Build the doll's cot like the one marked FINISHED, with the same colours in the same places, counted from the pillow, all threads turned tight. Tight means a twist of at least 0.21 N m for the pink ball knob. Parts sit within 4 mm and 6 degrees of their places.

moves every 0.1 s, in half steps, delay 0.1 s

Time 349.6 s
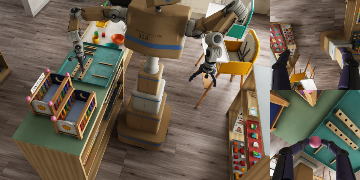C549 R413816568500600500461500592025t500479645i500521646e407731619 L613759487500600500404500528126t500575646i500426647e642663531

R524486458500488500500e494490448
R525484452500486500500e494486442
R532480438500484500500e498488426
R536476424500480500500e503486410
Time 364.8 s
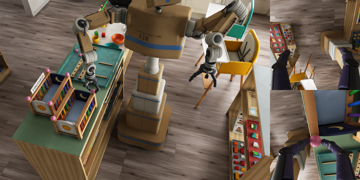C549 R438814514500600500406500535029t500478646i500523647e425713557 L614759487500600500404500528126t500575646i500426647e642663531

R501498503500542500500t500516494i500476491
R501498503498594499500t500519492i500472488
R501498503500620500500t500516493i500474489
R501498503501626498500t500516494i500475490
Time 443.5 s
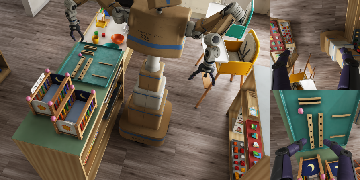C549 R395800640509599489595488470042t500470646i500529646e433712670 L617769499500600500404500528126t500575646i500426647e646673542

R478470565509462513500e512478503
R483472554510468511500e510482502
R487476545509474509500
R492480536508480506500
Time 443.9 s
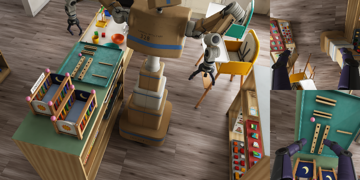C549 R390795652502600497600497494042t500470646i500529646e436708671 L617769499500600500404500528126t500575646i500426647e646673542

R495486524505486504500
R499490515503492504500
R501494507502496501500
hold
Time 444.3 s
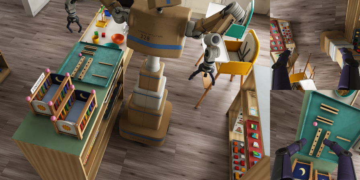C549 R388793657500600500600500503042t500470646i500529646e437705671 L617769499500600500404500528126t500575646i500426647e646673542

hold
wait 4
R504498500
hold
hold
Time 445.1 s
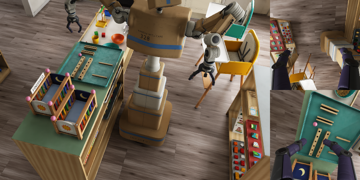C549 R388793657500600500600500503042t500470646i500529646e437705671 L617769499500600500404500528126t500575646i500426647e646673542

hold
R504518502
R504544502e492514498
R502574501e486526498
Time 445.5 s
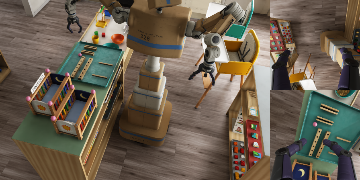C549 R388796657500600500600500503042t500470646i500529646e437705671 L617769499500600500404500528126t500575646i500426647e646673542

R502592501e479542497
R502602501e477554498
R502600501e478558496
R502602501
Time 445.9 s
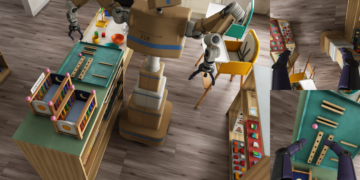C549 R388815657501600500600499503042t500470646i500529646e433713670 L617769499500600500404500528126t500575646i500426647e646673542

R504602502
R504596502
R504586502
R504560502
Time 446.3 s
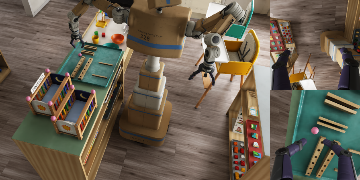C549 R388836657501600500600499503042t500470646i500529646e427725666 L617769499500600500404500528126t500575646i500426647e646673542

R503534504
R503512504
R502502501
hold
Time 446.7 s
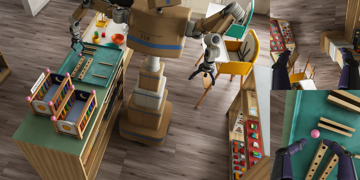C549 R388843657500600500600500503042t500470646i500529646e424731663 L617769499500600500404500528126t500575646i500426647e646673542

hold
R503512504
R504528506t500504499i500494499
R502534505t500501500i500500501e501530494
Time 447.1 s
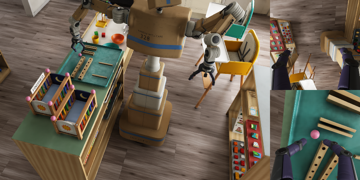C549 R388846657500600500600500503042t500471646i500529646e424731663 L617769499500600500404500528126t500575646i500426647e646673542

R495524506500500504500t500506499i500492499e517548515
R500526504501500503500t500499501i500501501e534574525
R508528502e530574516
R510526498499500497500e517558501
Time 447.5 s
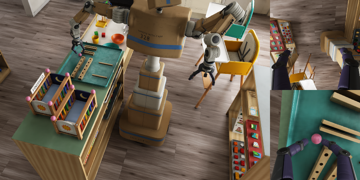C549 R388852658499600500600501503034t500474646i500525646e427741664 L617769499500600500404500528126t500575646i500426647e646673542

R504516500t500505500i500496500e506536496
R503508499e508524497
R502502501i500495500e505514498
Rt500505500i500495500
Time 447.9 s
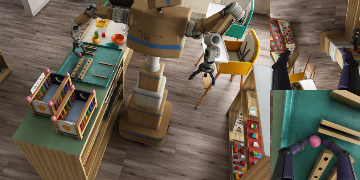C549 R388856657500600500600500503030t500477646i500523646e430750665 L617769499500600500404500528126t500575646i500426647e646673542

Rt500501500i500499500
R502498501t500507498i500490497
Rt500512495i500481493
Rt500516493i500476490
hold
R504494502t500516494i500476490
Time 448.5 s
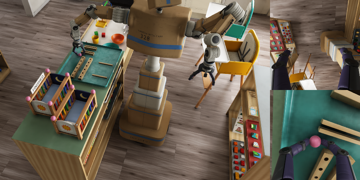C549 R388856658500600500600500503025t500480645i500521646e430751664 L617769499500600500404500528126t500575646i500426647e646673542

R504484502
R502474501
R502468501
R502468501
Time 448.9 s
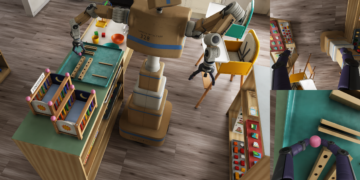C549 R388853657500600500600500503025t500480645i500521646e430749666 L617769499500600500404500528126t500575646i500426647e646673542

R504478502
hold
hold
hold
hold
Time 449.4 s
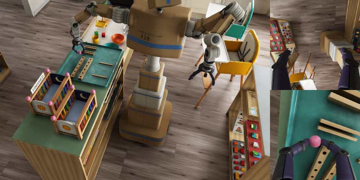C549 R388850658500600500600500503025t500480645i500521646e430747667 L617769499500600500404500528126t500575646i500426647e646673542

R502496501
R502488501e493480497 L504490502e500494500
R502474501e484452492 L504476502e500480500
R502460501e481428489 L504460502e500464500
R504448502e481418489 L504448502e498454504
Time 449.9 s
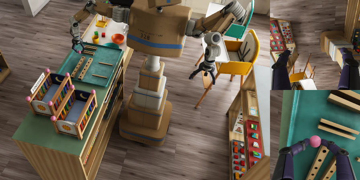C549 R388847657500600500600500503025t500480645i500521646e429742667 L617766499500600500404500528126t500575646i500426647e646671542

R504444502e485422490 L504446502e498452504
R502444501e485426489 L504448502e498452504
R502450501e486434487 L504452502e497454501
R502454501e488440488 L502456501e498456499
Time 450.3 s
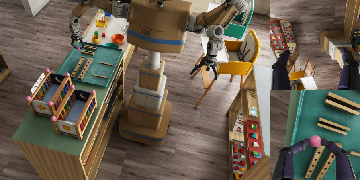C549 R388836658500600500600500503025t500480645i500521646e426726664 L617755499500600500404500528126t500575646i500426647e646661543

R504454502e491446491 L502456501e501458498
R504454502e495452496 L504456502e501458498
R504452502e499454497 L504454502e500456500
R502458501e497460496 L504458502e499456497
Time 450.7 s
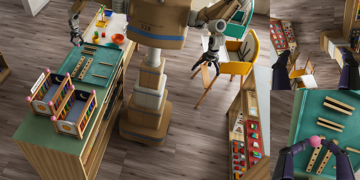C549 R388827658500600500600500503025t500480645i500521646e424715663 L617746499500600500404500528126t500575646i500426647e646653543

R502470501e496470494 L504472502e499466493
hold
hold
hold
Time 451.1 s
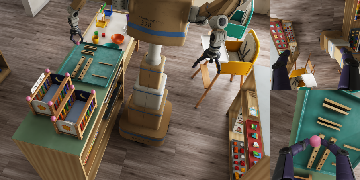C549 R388823657500600500600500503025t500480645i500521646e423708662 L617742499500600500404500528126t500575646i500426647e646646542

hold
hold
hold
B504501500
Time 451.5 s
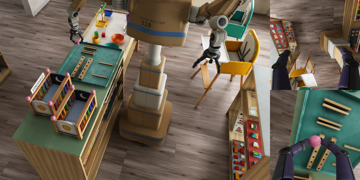C549 R388823658500600500600500503025t500480645i500521646e423708662 L617742499500600500404500528126t500575646i500426647e646646542

B510502500
B516504500
B522506500
B529507500
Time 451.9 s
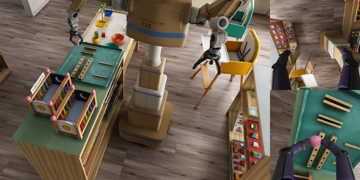C549 R388823653500600500600500503025t500480645i500521646e423708658 L617741495500600500404500528126t500575646i500426647e646646539

B534508500
B539509500
B543511500
B548512501
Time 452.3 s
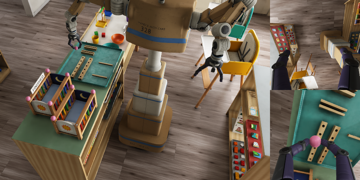C549 R387823638500600500600500503025t500480645i500521646e423708645 L616741480500600500404500528126t500575646i500426647e645646525

B549512501
B551512500
B553513500
B553513500
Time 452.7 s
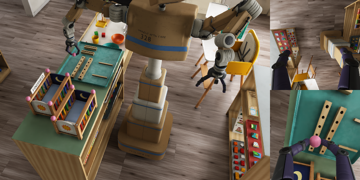C549 R386823617500600500600500503025t500480645i500521646e421708624 L615742459500600500404500528126t500575646i500426647e644646505

B553513501
B551512500
B549512500
L503498504 B546511500
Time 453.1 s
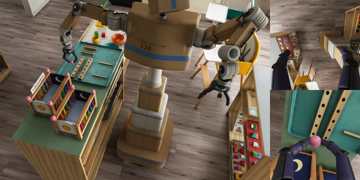C549 R385823595500600500600500503025t500480645i500521646e420708602 L614742436500600501404500528126t500575646i500426647e643646483

B543510501
B538509500
B533508500
B527507500
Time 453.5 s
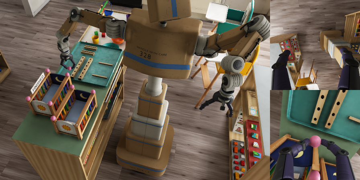C549 R384823577500600500600500504025t500480645i500521646e419708583 L613742419500600500404500528126t500575646i500426647e642646465

B521505501
B515504500
B508502500
hold
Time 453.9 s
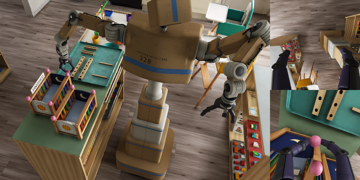C549 R384823569500600500600500504025t500480645i500521646e419708574 L613742411500600500404500528126t500575646i500426647e642646456

hold
hold
hold
hold
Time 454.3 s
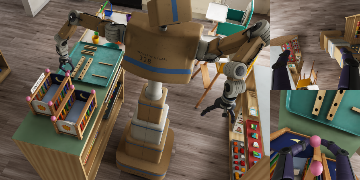C549 R384823569500600500600500504025t500480645i500521646e419708573 L613741412500600500404500528126t500575646i500426647e642646455

hold
hold
hold
R504474502
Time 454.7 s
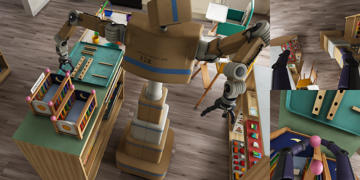C549 R384823569500600500600500504025t500480645i500521646e419708573 L613742411500600500404500528126t500575646i500426647e641646454

R503448499
R506420487500494500500
R513410468500484500500
R520426439500468500500
